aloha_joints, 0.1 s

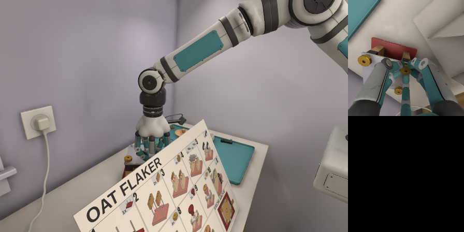R joints -35 44 81 0 55 -64, 577 359 906, 0 0 -100, -16 99 0, 21, tips 0 -18 147, 17 -5 146, 11 15 147, -11 15 147, -18 -6 146. Torso joints 661. Base. Camera 166 722 1259, 62 -70 -36, -73 -68 4
[-0.605, 0.762, 1.412, 0.000, 0.968, -1.123, 0.13, 0.000, -0.018, 0.147, 0.017, -0.005, 0.146, 0.011, 0.015, 0.147, -0.011, 0.015, 0.147, -0.018, -0.006, 0.146, 0.661, 0.000, 0.000, 0.000]

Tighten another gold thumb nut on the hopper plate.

[-0.605, 0.761, 1.411, 0.001, 0.971, -0.661, 0.04, 0.000, -0.009, 0.143, 0.006, -0.001, 0.140, 0.003, 0.005, 0.141, -0.004, 0.004, 0.140, -0.007, -0.003, 0.140, 0.661, 0.000, 0.000, 0.000]
